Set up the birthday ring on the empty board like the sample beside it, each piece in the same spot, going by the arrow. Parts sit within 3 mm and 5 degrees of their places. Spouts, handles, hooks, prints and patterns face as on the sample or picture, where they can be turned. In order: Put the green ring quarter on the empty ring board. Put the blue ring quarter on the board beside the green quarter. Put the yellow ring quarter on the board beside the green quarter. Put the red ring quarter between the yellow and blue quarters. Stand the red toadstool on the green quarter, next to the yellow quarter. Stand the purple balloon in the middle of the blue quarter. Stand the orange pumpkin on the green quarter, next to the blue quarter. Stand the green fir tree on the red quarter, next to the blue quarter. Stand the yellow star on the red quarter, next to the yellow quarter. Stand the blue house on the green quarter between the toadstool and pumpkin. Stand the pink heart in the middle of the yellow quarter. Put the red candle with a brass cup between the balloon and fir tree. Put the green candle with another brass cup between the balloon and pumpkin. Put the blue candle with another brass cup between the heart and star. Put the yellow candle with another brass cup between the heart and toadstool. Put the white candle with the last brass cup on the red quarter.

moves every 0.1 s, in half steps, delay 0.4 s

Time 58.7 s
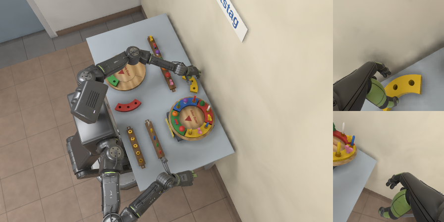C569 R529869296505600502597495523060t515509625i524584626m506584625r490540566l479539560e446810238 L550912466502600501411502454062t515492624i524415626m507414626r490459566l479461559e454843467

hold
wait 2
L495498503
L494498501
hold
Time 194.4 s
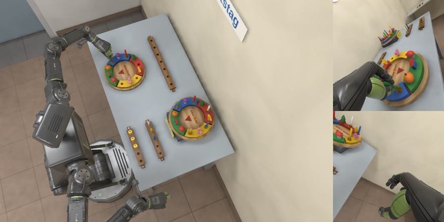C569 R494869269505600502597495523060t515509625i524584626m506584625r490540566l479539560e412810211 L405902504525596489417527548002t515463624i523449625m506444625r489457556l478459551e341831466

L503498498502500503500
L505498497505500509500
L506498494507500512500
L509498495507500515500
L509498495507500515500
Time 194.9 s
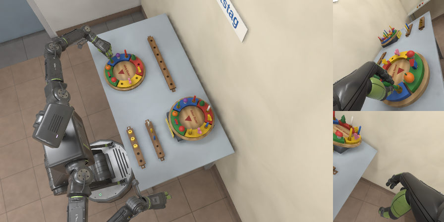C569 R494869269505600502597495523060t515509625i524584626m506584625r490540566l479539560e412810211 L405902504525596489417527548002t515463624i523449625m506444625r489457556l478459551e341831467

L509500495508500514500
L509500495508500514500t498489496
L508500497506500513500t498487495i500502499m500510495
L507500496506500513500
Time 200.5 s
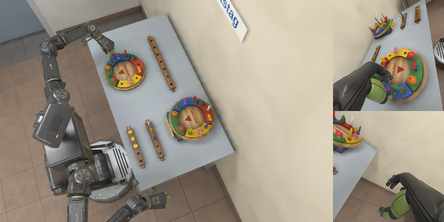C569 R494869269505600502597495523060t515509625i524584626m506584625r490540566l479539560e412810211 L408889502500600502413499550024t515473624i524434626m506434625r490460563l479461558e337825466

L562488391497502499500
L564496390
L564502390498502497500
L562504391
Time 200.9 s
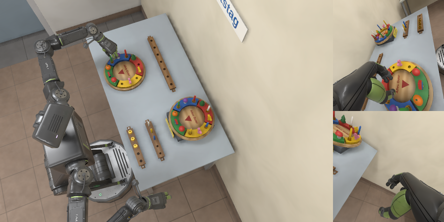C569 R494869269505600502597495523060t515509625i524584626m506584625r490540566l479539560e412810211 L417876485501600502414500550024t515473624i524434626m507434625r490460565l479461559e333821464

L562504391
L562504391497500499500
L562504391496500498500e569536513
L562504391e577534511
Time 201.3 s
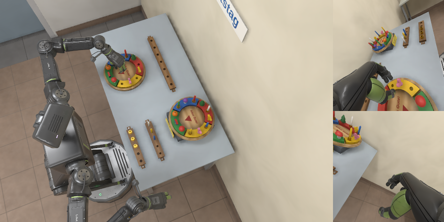C569 R495869269505600502597495523060t515509625i524584626m506584625r490540566l479539560e412810211 L431876461502600501414501551024t515472624i524434626m507434625r490460566l479461559e336823465

L562504391499502498500
L561506389499502498500
L560504392
L560504392498500497500
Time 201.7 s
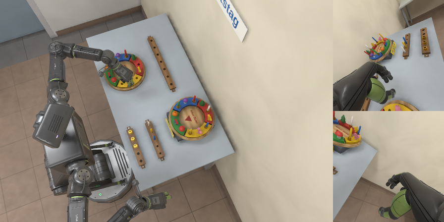C569 R495869269505600502597495523060t515509625i524584626m506584625r490540566l479539560e412810211 L444877437503600500414503552024t515472624i524434626m507434625r490460566l479461559e348831468

L561504389
L560504392e613526463
L560506392499502498500e611520455
L560510392
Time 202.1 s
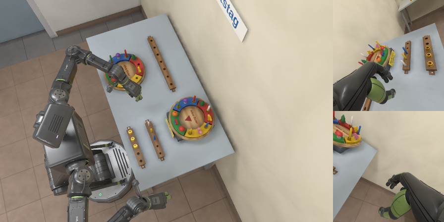C569 R495869269505600502597495523060t515509625i524584626m506584625r490540566l479539560e412810211 L458878413504600499415503553024t515472624i524434626m507434625r490460566l479461559e370840468

L558516396499500498500
L556528397498500497500
L553544404
L540560424499502498500
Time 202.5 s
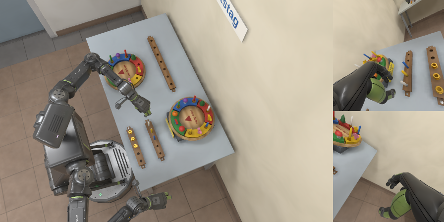C569 R495869269505600502597495523060t515509625i524584626m506584625r490540566l479539560e412810211 L471880389504600498416505553024t515472624i524434626m507434625r490460566l479461559e395847459

L522572456
L508574483
L499562498
L497548502
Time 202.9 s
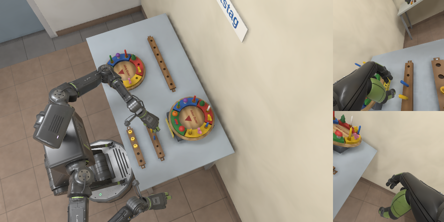C569 R495869269505600502597495523060t515509625i524584626m506584625r490540566l479539560e412810211 L484888366505600497416506554024t515472624i524434626m507434625r490460566l479461559e414853443

L498536504499500498500
L498528501e494508499
L498520501
L498512501
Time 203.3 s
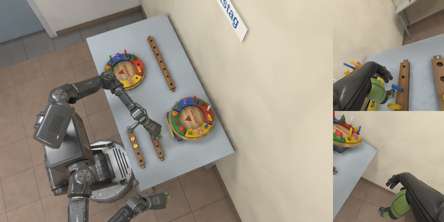C569 R495869269505600502597495523060t515509625i524584626m506584625r490540566l479539560e412810211 L486903362505600497416506554024t515472624i524434626m507434625r490460566l479461559e415861437

L497506502
L497500502
hold
hold
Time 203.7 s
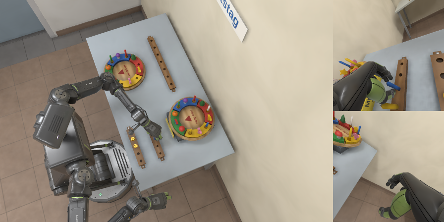C569 R495869269505600502597495523060t515509625i524584626m506584625r490540566l479539560e412810211 L486909362505600497416506554024t515472624i524434626m507434625r490460566l479461559e414863436

hold
hold
L497496502
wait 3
L497498502t500495500i500506500m500505500
hold
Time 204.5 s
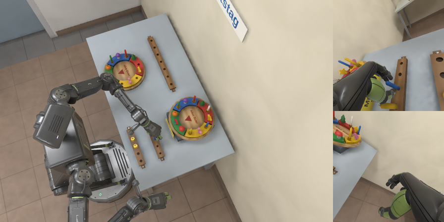C569 R495869269505600502597495523060t515509625i524584626m506584625r490540566l479539560e412810211 L486909363505600497416506554024t515472624i524434626m507434625r490460566l479461559e413864436

L496500500498498501500t500495500i500506500m500505500
Lt500496500i500507500m500505500
Lt500496500i500506500m500505500
Lt500496500i500507499m500505500
Lt500495500i500507499m500505500
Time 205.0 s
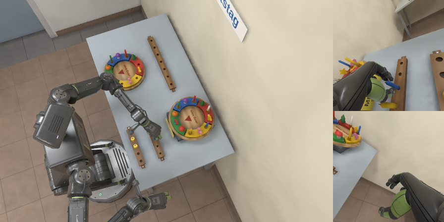C569 R495869269505600502597495523060t515509625i524584626m506584625r490540566l479539560e412810211 L486909363505600497416506554015t515468624i524439626m507438625r490460566l479461559e413864436

Lt500500499i500502500m500505500
Lt500496499i499502499m499501499
L498496501t501490497i498503498m499503498r500500499l500500499
L498488501t501488497i499504498r500500497l501500497
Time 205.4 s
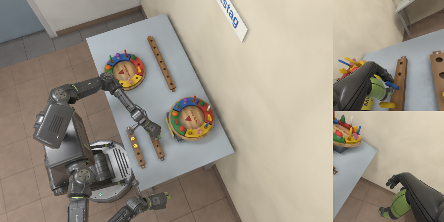C569 R495869269505600502597495523060t515509625i524584626m506584625r490540566l479539560e412810211 L485909363505600496416506553006t515465625i524445626m507444625r490460566l479461559e413864436

L498478501
L497470502i499506498m500504498r500500497
L496462500r500500497l501500497
L492446498m500505497
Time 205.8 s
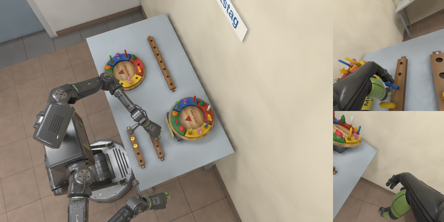C569 R495869269505600502597495523060t515509625i524584626m506584625r490540566l479539560e412810211 L486909363505600496416506553004t515464625i524446626m506445625r490460565l479461559e413864436

L482434494r500500497
L457430484m500505498r500499497l500500498
L432432474
L416450467e501488509
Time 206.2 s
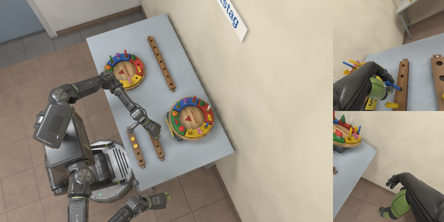C569 R495869269505600502597495523060t515509625i524584626m506584625r490540566l479539560e412810211 L485902362505600496416506553003t515463624i524446625m506445625r490460561l479461555e414862437

L407474464t501489496i498506498m500506497r500499498l500499499
L412502465t501488496
L426522471i498507498l500499499
L451536481r499499499l500499499
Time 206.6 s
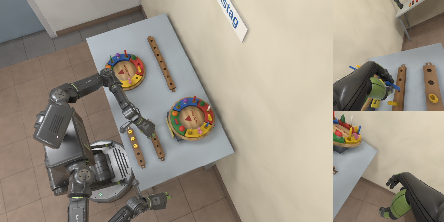C569 R495869269505600502597495523060t515509625i524584626m506584625r490540566l479539560e412810211 L475887358505600496416507553003t515463624i524447625m506445625r490460558l479461553e415857439

L473542491500502500500t501488496m499507497
L486540497
L493532500
L498524501
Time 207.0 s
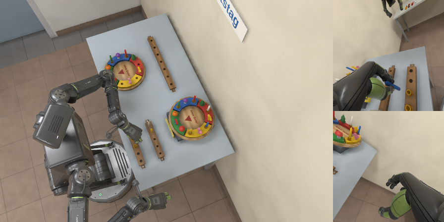C569 R495869269505600502597495523060t515509625i524584626m506584625r490540566l479539560e412810211 L458889351505600496416507553003t515463624i524447626m507445625r490459557l479460552e414860439

L498516501
L498508501
hold
hold
